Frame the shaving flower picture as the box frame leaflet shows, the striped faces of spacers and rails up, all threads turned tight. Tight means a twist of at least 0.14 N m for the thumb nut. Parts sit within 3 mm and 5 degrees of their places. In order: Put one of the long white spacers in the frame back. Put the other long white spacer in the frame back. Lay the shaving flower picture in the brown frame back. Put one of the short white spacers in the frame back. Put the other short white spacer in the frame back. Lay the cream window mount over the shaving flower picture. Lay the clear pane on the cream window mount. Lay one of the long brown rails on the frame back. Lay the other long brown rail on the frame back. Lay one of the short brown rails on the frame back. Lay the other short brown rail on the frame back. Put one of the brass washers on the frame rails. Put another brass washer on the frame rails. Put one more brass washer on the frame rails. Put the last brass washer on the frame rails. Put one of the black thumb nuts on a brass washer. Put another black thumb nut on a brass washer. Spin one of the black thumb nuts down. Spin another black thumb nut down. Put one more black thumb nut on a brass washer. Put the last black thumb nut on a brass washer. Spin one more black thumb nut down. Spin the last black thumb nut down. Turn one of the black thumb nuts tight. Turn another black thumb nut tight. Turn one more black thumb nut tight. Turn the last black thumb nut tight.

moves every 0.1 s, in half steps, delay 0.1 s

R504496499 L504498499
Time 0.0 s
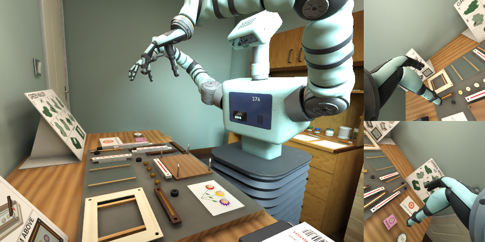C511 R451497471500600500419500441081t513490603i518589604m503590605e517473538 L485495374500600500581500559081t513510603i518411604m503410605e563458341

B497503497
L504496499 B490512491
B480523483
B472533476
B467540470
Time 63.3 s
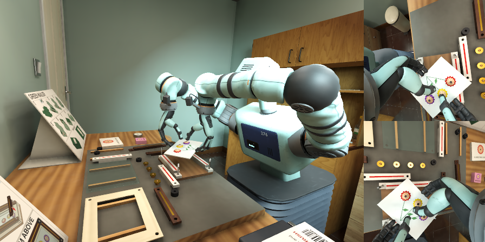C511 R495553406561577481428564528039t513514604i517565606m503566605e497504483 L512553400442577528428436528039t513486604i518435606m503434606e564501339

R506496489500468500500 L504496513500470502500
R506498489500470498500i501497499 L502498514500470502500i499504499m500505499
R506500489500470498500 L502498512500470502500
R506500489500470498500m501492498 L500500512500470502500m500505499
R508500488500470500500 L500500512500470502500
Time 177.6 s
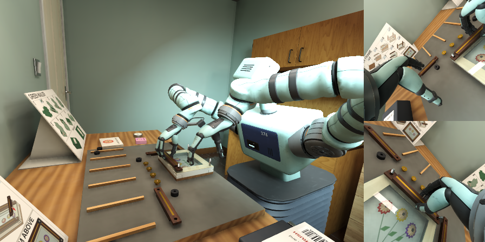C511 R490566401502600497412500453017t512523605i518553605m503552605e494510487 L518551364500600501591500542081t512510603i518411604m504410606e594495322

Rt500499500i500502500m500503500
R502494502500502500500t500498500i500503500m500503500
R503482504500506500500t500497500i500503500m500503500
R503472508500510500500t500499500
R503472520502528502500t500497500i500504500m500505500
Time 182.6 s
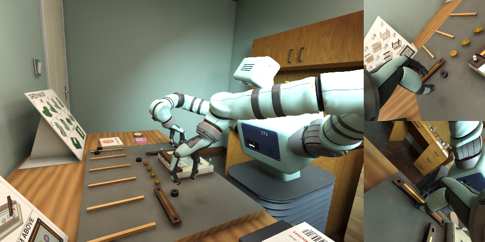C511 R497574457500600500590500543015t513525604i518553606m503553605e496523513 L503561354501600501591499542030t513482605i518440606m504439605e586501322

L476516482i500499500e481508505
Rt501516495 L476514482e481508505
L479512483
L483512487
L486508490
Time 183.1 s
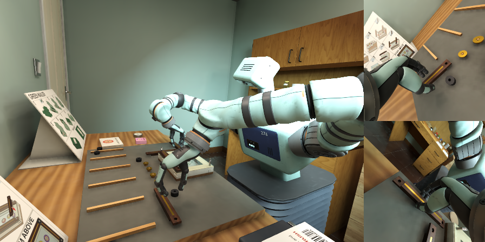C511 R497574457500600500590500543015t513525604i517553605m503553605e496523513 L496566349500600501591499542030t513482605i518439606m504440605e582503322

L488506492
L490506492
L493502493
L498500498498500500500
hold
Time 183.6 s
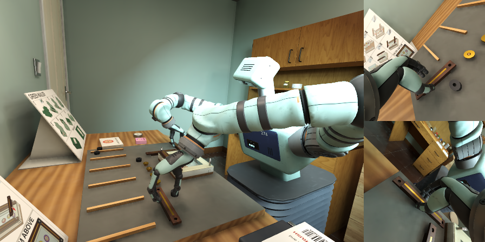C511 R497574457500600500590500543015t513525604i517552605m503553605e496523513 L493569347500600500591500542030t513482605i518439606m504440605e579505322

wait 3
R504498499 L502496502
hold
L504496501
hold
L502496500
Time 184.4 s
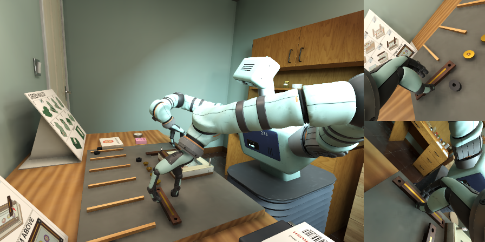C511 R497574457500600500590500543015t513525604i517552605m503553605e496523513 L493568347500600500591500543030t513482605i518439606m504440605e579505323

hold
R502490500 L502502502
R502476500 L502512502
R502454500 L502520500
R504432499 L502522500
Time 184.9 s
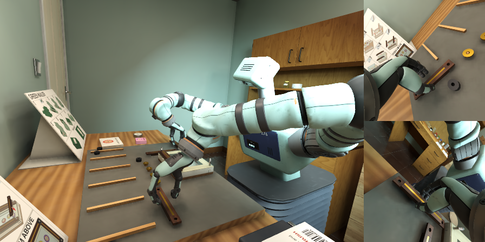C511 R497569457500600500590500543015t513525604i517552605m503553605e497520513 L493571347500600500591500542030t513482605i518439606m504440605e578506322

R507422493 L504516501t500495500i500506500m500505500
R513420479 L504506501
R523438455 Lt500495500i500506500m500505500
R535470431 Lt500495500i500506500m500505500
R542492415 Lt500496500i500506500m500505500
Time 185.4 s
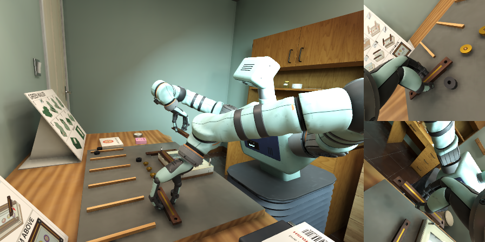C511 R501553449500600500590500543015t513525604i517552605m503553605e497514508 L493574347500600500591500542020t513477605i518445606m504445605e578508322

R543498411500498498500 Lt500501500i500503500m500505500
R545498411 Lt500495499i500503499m500500499
R545498411e494506408 Lt501488496i500506497m500501498
R544500415 Lt502481494i499510496m500503498
R541502422498500500500
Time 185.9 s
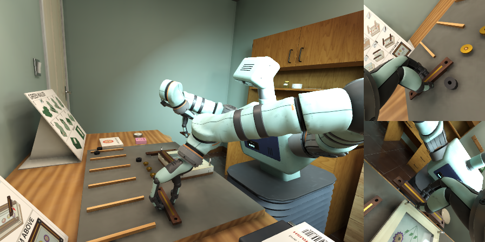C511 R513552423500600501590499544015t513525604i517552605m503553605e493516481 L493574347500600500591500543016t513475604i518447605m504446605e578507322

R532512440 Li499511496m500505498
R519524468 Lt501485495
R506524491 L500496502
R502510500 L500496502
R502500502
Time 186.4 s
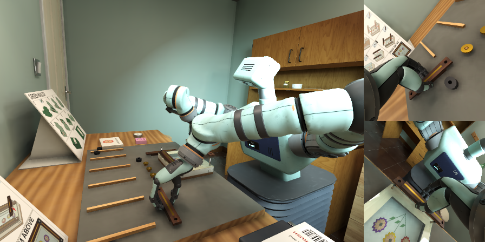C511 R517557414500600501590499544015t513525604i517552605m503553605e493520472 L493574347500600500591500542015t512475604i517448605m504447605e578508322

hold
hold
R501506504500498498500
R501514506
R501512504500500498500
R501504504
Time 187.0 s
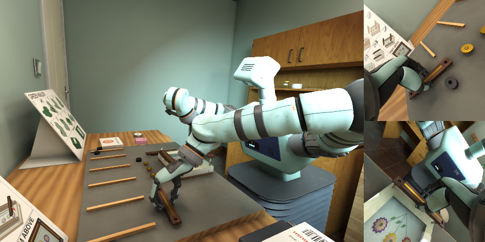C511 R517559414501600500589499545015t513525604i517552605m503553605e492521472 L493574347500600500591500543015t512475604i517448605m504447605e578508322

R503502504
hold
R502500502
R502502502
R504502501t500517494i500489496
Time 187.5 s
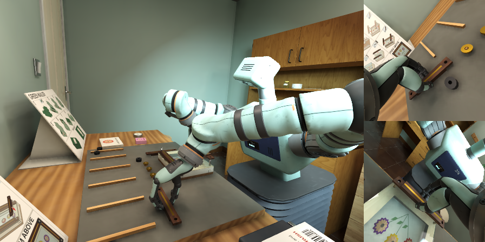C511 R517560414502600500590498545015t513525604i517552605m503553605e492522472 L493574347500600500591500542015t512475604i517448605m504447605e578508322

R502502500
hold
R500502502
R503502504
R503502504
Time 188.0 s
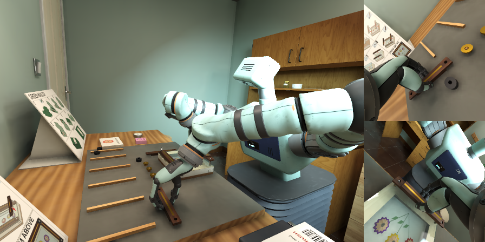C511 R517562414502600500590498545015t512525604i518552605m503553605e492523472 L493574347500600500591500542015t512475604i517448605m504447605e578508322

hold
R502498502
hold
hold
R504508501
R504516501
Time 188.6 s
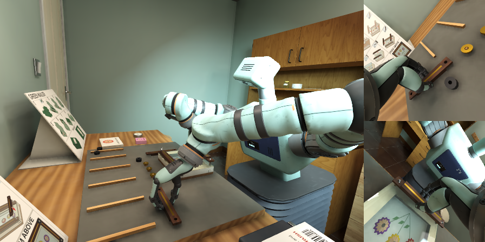C511 R517563414502600500590498545015t513525604i518552605m503553605e492524472 L493574347500600500591500542015t512475604i517448605m504447605e578507322

R504516501
R504512501
hold
hold
hold
R502498502
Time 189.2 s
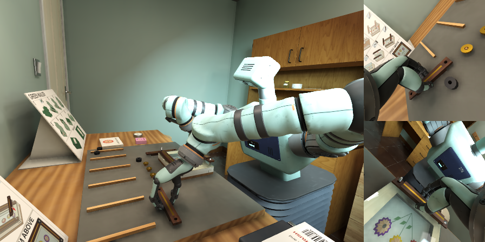C511 R518565414502600500590498544015t512525604i518552605m503552605e491525472 L493574347500600500591500542015t512475604i517448605m504447605e578508322

hold
hold
R502498502
hold
R502498502
Rt502517495i499490497
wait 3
R502498502
hold
Rt501514496i499492497m500496498
R502502502t500505499i500497499m500498499
R502504502t500499500i500501500m500501500
R502504502t500499500
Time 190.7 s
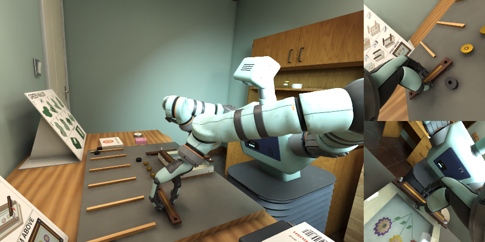C511 R518565414502600500589498545017t512523605i518553605m503553605e491525472 L493574347500600500591500542015t512475604i517448605m504447605e578508322

Rt500498500i500502500m500502500
Rt500498500i500502500m500503500
R502498502t500495500i500506500m500506500
Ri500506500m500506500
hold
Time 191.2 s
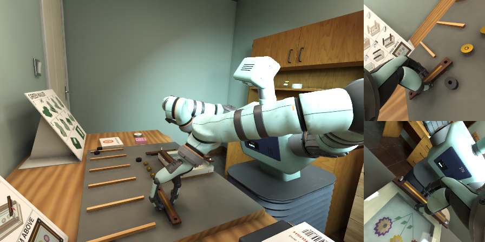C511 R518566414502600500589498545025t512520605i518557605m503557605e491526472 L493574347500600500591500542015t512475604i517448605m504447605e578508322

hold
hold
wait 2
R499492506498502502500
R496488511
R496490511500502502500
